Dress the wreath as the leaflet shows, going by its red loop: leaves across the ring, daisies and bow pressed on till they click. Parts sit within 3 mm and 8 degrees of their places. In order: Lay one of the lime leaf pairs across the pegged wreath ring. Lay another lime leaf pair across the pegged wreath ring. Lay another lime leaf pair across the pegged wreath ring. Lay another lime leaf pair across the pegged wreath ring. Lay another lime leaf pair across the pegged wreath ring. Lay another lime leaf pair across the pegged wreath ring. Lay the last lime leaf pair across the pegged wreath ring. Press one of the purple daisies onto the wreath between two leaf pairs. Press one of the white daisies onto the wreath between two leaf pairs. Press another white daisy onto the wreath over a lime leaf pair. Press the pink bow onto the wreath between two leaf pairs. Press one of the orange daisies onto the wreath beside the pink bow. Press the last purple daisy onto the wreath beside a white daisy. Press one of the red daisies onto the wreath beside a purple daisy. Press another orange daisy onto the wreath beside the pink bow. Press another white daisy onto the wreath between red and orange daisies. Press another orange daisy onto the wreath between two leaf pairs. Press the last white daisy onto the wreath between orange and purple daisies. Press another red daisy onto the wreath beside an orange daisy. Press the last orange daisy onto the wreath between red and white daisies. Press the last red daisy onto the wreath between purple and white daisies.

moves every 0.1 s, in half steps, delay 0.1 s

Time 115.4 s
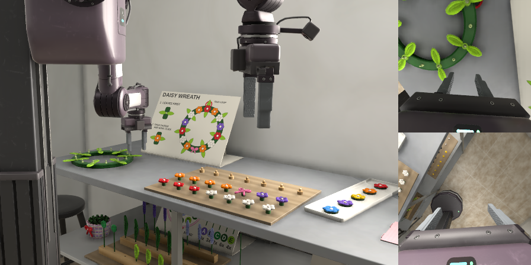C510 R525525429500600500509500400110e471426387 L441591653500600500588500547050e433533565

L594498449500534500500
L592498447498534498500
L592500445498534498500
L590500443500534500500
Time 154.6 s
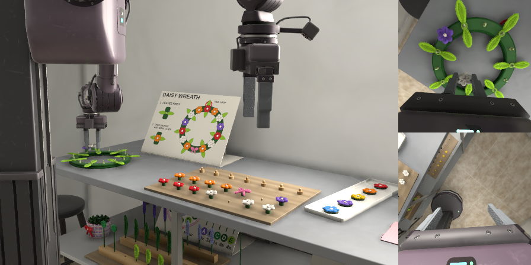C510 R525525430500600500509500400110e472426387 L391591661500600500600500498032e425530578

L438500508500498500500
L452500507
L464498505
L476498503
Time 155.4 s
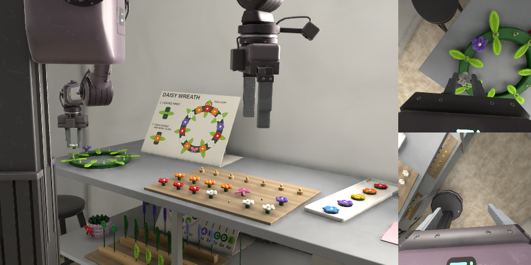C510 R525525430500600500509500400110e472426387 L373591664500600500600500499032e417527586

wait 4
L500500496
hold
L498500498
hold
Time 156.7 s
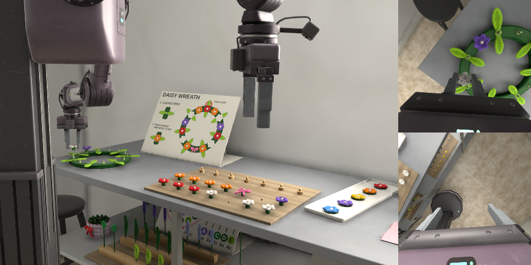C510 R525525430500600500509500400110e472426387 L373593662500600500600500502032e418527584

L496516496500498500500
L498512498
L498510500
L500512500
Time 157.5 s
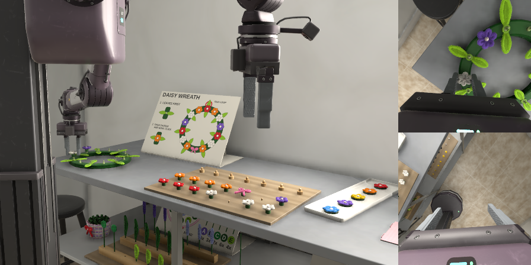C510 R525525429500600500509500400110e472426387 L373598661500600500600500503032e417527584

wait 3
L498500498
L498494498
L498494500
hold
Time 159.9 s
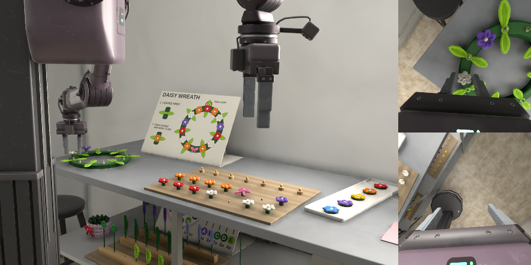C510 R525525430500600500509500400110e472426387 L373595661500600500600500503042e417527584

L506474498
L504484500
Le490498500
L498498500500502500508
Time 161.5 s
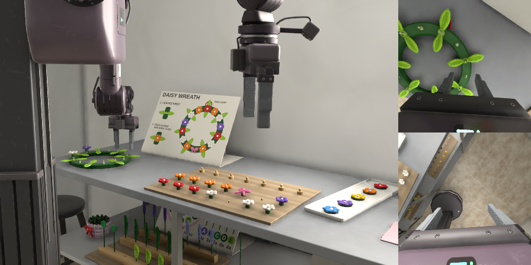C510 R525525429500600500509500400110e472426387 L428591659499600500597501476050e432532570

L601498467498516498500
L599498461498516500500
L597500457500516500500
L595500453500516498500
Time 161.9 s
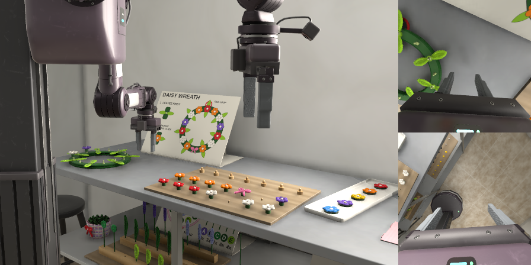C510 R525525429500600500509500400110e471426387 L451591651499600500594501465050e433533564

L594500447500516498500
L590500441500516498500
L586500437500514498500
L584500433498514500500
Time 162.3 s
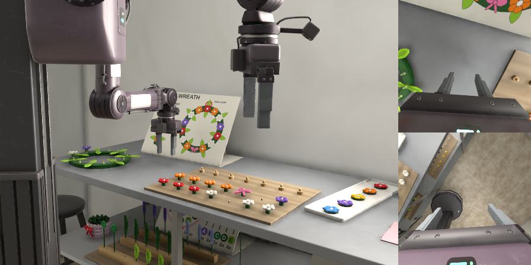C510 R525525429500600500509500400110e471426387 L471591638500600501589500454050e432533558

L580500430498516500500
L576500426500516498500
L572500422500516498500
L570498420500516500500
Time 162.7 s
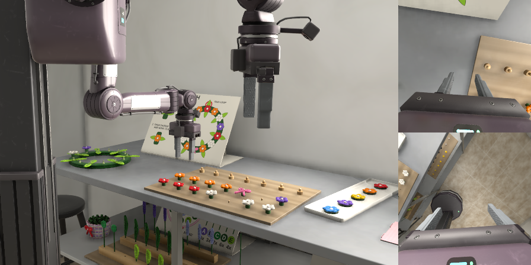C510 R525525429500600500509500400110e471426387 L491591620500600500582500443050e428532555

L569498418498516500500
L565500416498516498500
L563500412500514498500
L561500412500514500500
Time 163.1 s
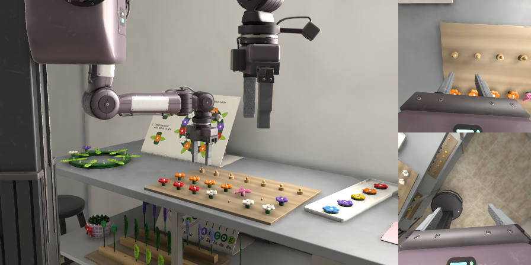C510 R525525429500600500509500400110e471426387 L506591601500600501575501433050e426532557

L557500412498516500500
L557498410498516498500
L555498408500516498500
L553500406500516500500
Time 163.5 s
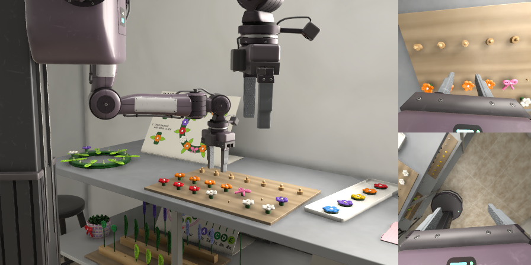C510 R525525429500600500509500400110e471426387 L519591580500600501566501425050e430533560

L551500406498516500500
L549498405498516500500
L549498403498516498500
L547498405498514498500
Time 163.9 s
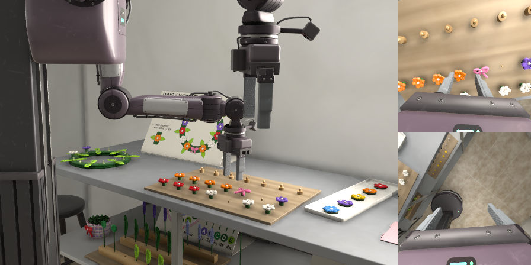C510 R525525429500600500509500400110e471426387 L530591559500600501556501417050e439532561

L545498403498514500500
L545498403500516500500
L545498403500516498500
L545498403498516498500
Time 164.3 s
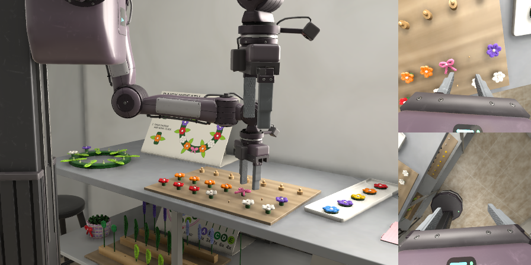C510 R525525429500600500509500400110e471426387 L540591537500600501546501411050e451530557

L539498417498514500500
L530498433498510500500
L519498455498506498500
L511498474500504498500
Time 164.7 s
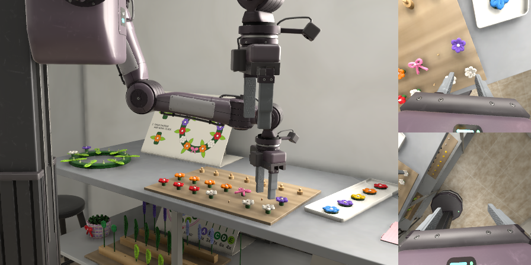C510 R525525429500600500509500400110e471426387 L547591522500600500539500408050e461526551

L502498490
L500498498
hold
L498498502
hold
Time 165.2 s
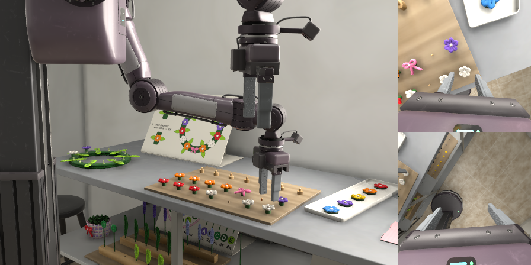C510 R525525429500600500509500400110e471426387 L548591520500600500538500408050e463526550

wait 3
L498498504
hold
L498498504
hold
hold
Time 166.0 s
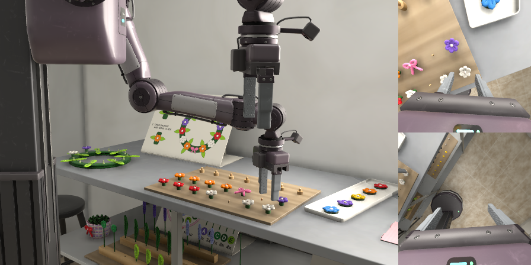C510 R525525429500600500509500400110e471426387 L548591520500600500538500408050e462526550

L498510502500498500500
L498522500498494500500
L498530500498494500500
L498498502500500500500
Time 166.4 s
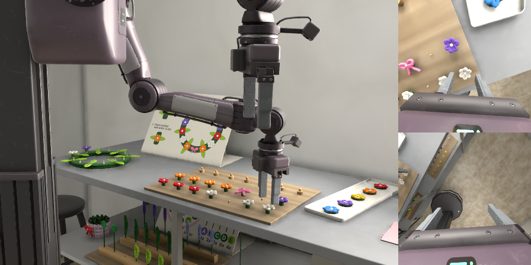C510 R525525429500600500509500400110e471426387 L548596520500600500541500409050e463526550

hold
hold
hold
hold
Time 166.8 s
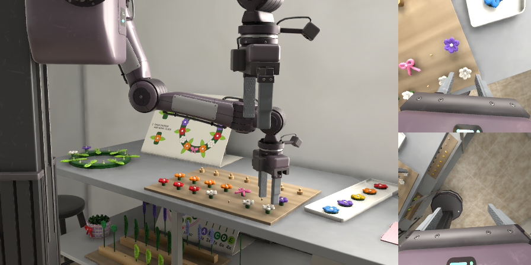C510 R525525429500600500509500400110e471426387 L548594520500600500540500408050e463526550

hold
L496498502 B501499500
L492498506 B502498500
L488500508 B504496500
L486500510 B506494501
L482500513 B508493501
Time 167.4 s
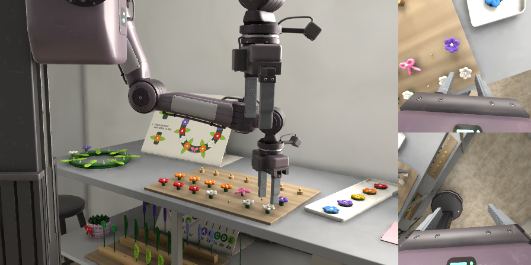C510 R526525428500600500509500400110e473426385 L548594520500600500540500408050e462527550

L480500515 B510492501
L476498515 B510491500
L475498517 B510490501
L475498517 B511490501
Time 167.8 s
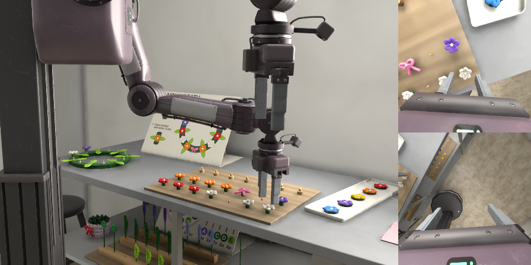C510 R531525425500600500509500400110e478426382 L548594520500600500540500409050e461529548

L476498515 B510491501
L480500513 B509492500
L482500513 B508493500
L486498512 B506494500
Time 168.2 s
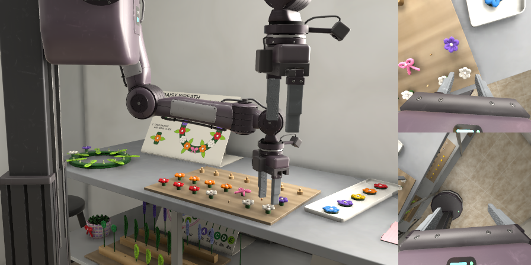C510 R536525422500600500509500400110e483426379 L548594520500600500541500409050e461530547

L490498508 B504496501
L492498504
hold
hold
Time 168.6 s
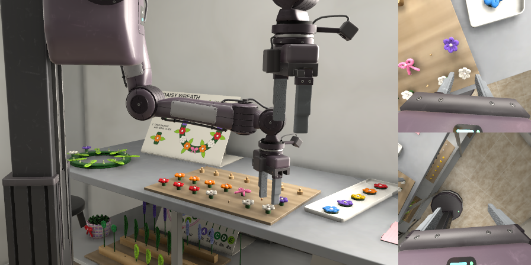C510 R537525420500600500509500400110e484426378 L548594520500600500541500409050e461531546

hold
hold
hold
hold
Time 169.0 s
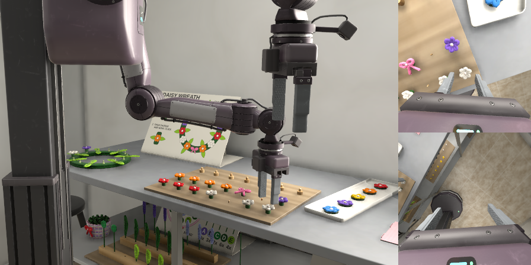C510 R537525421500600500509500400110e484426378 L548594520500600500541500409050e461531546

hold
hold
hold
hold
L498508502
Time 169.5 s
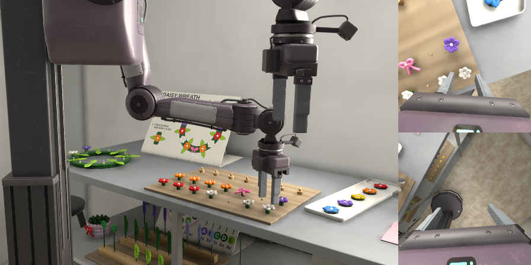C510 R537525421500600500509500400110e484426378 L548594520500600500541500409050e461531546

L498518502500498500500
L498524500
L498524500
L498520502
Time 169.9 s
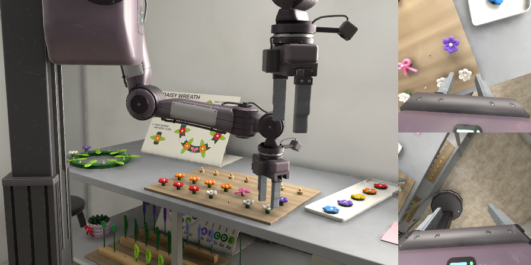C510 R537525421500600500509500400110e484426378 L548598520500600500542500409050e462531546

L498516502
L498510502
L498504502
hold
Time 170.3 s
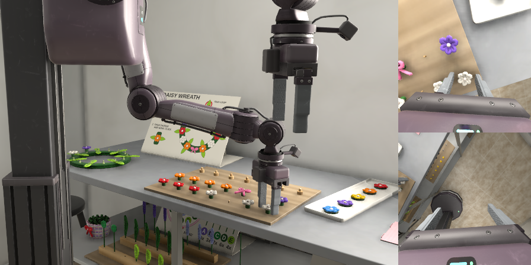C510 R537525421500600500509500400110e484426378 L548601520500600500542500409050e462530546

hold
L498500502500498500479
hold
L498498500
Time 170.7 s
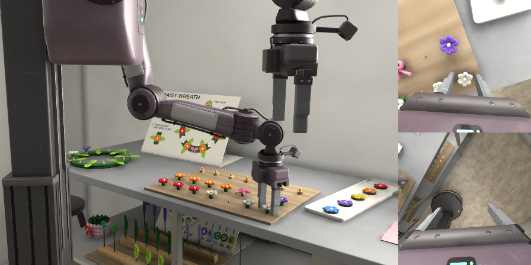C510 R537525421500600500509500400110e484426378 L548601520500600500542500409050e462530546

hold
hold
hold
hold
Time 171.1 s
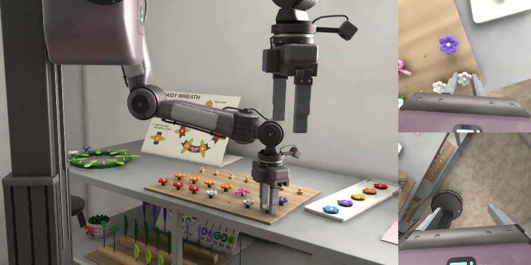C510 R537525421500600500509500400110e484426378 L548601520500600500542500409032e462530546

hold
L498486502500500500494
L498472502
L496464506
L496462512
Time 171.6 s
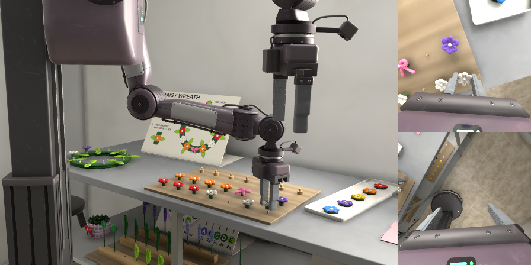C510 R537525421500600500509500400110e484426378 L548596520500600500542500409031e461531546

L493466528500496500500
L488474550500492500500
L482488575500488500500
L475496595500484500500
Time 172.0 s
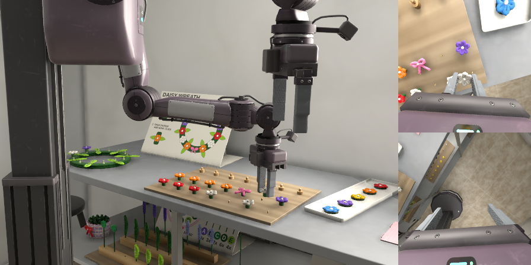C510 R537525421500600500509500400110e484426378 L546591531500600500547500412031e457532549

L469500603500484500500
L467500603500484500500
L465500601500482500500
L465498599500482500500
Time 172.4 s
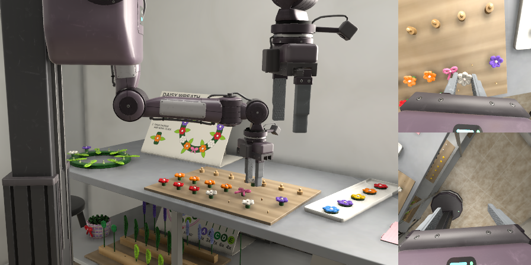C510 R537525421500600500509500400110e484426378 L540591550500600499557500418031e450532551

L461498599502484500500
L457500599502484500500
L455500599500484500500
L453500597500484500500
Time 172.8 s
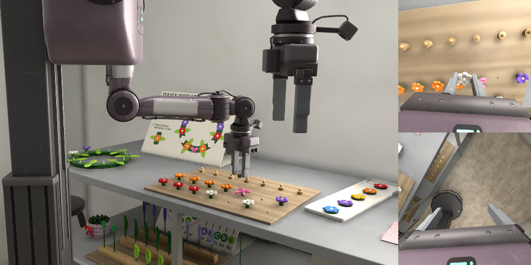C510 R537525421500600500509500400110e484426378 L531591575500600499568500427031e443533550

L449500594502484500500
L447500590502482500500
L445498590500482500500
L441498590500484500500
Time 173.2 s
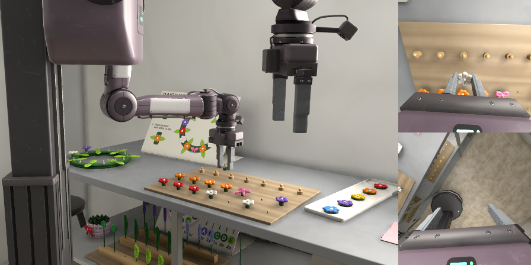C510 R537525421500600500509500400110e484426378 L519591595500600500577500436031e442533549

L437500586500484500500
L435500584502484500500
L433498584502484502500
L429498582500482502500
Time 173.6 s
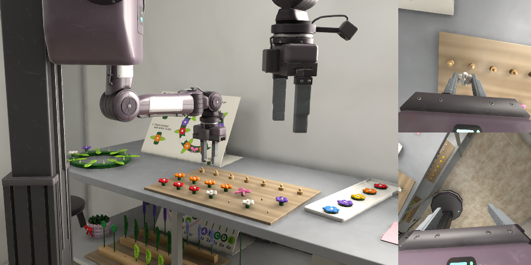C510 R537525421500600500509500400110e484426378 L506591614500600500584500446031e443533549

L428500578500482500500
L426500576502484500500
L422498574502484500500
L420498572500484500500
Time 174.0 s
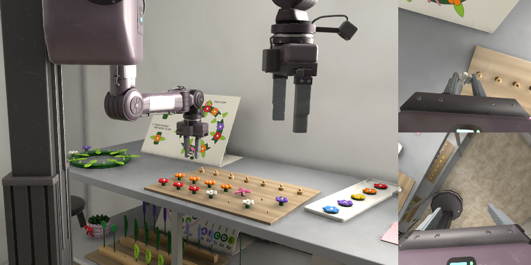C510 R537525421500600500509500400110e484426378 L490591631500600500591500458031e446533552

L418500568500484500500
L416500565500482502500
L414498563502482502500
L412498561502484500500
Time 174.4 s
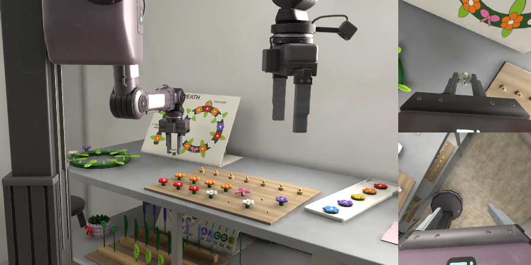C510 R537525421500600500509500400110e484426378 L474591644500600500595500469031e447532557

L410500557500484500500
L408498555500484500500
L408498553500484500500
L408498549502482502500
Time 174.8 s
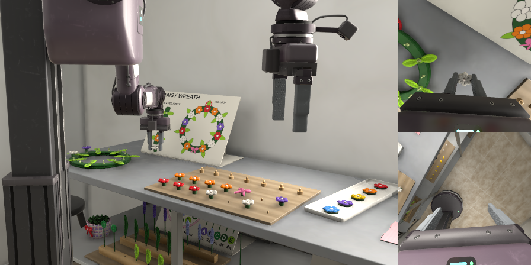C510 R537525421500600500509500400110e484426378 L452591659501600499598499482031e446531569

L413498543502484502500
L421498536500486500500
L431498530500488500500
L443498524502490500500
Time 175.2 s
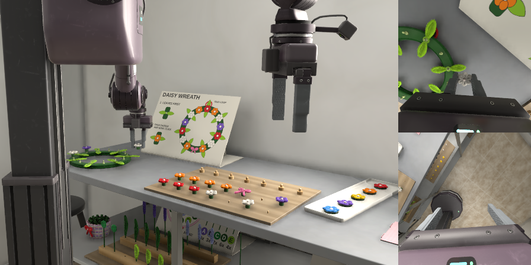C510 R537525421500600500509500400110e484426378 L435591667500600500600500493031e442528578

L455498517502494500500
L468498511500496502500
L478498507500496502500
L486498506
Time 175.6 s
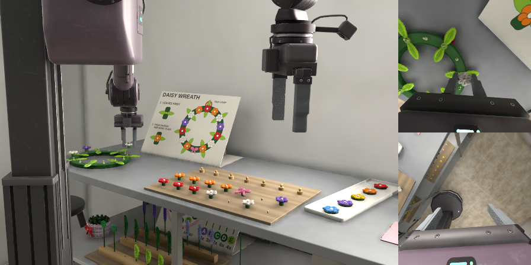C510 R537525421500600500509500400110e484426378 L428591670500600500600500497031e440526581

L492500502
hold
hold
hold
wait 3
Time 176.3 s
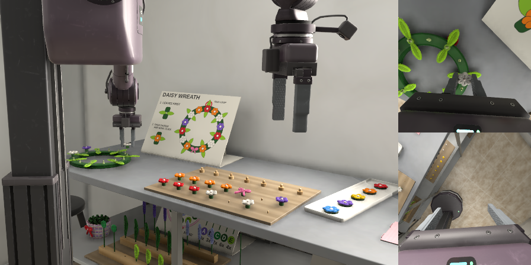C510 R537525421500600500509500400110e484426378 L427591671500600500600500497031e439526582

L500498496
L500498494
hold
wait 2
L498506490500496498500
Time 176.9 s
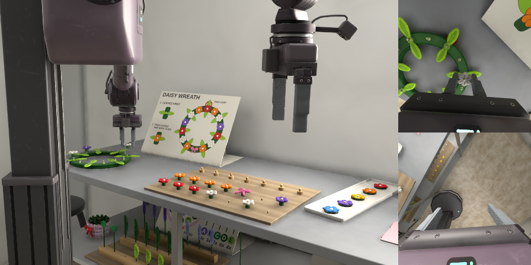C510 R537525421500600500509500400110e484426378 L427591670500600500600500497031e439526581

L499512482500492498500
L499516482500494500500
L498516488500496500500
L498516492
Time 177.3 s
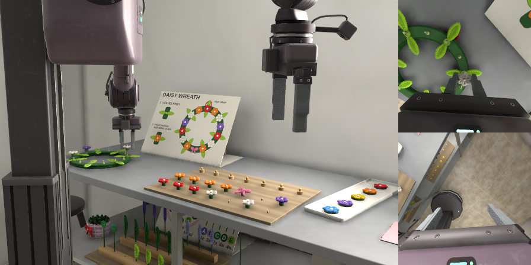C510 R537525421500600500509500400110e484426378 L427594667500600500600500501031e440527579

L498512496
L498510500
L498512500
L498512500
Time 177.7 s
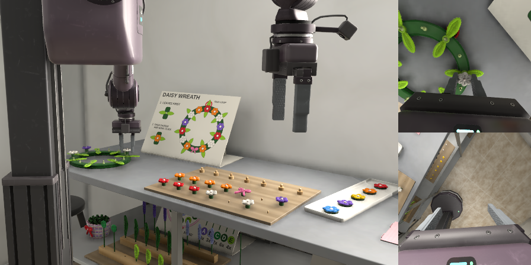C510 R537525421500600500509500400110e484426378 L427597667500600500600500502031e440527579

L498512498
L498506498
L498506498
hold
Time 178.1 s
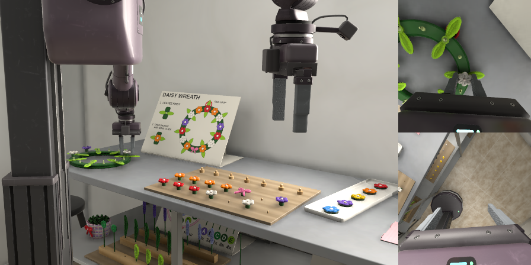C510 R537525421500600500509500400110e484426378 L427598667500600500600500502031e439527579

hold
hold
L498500498
L498494498
L498492500
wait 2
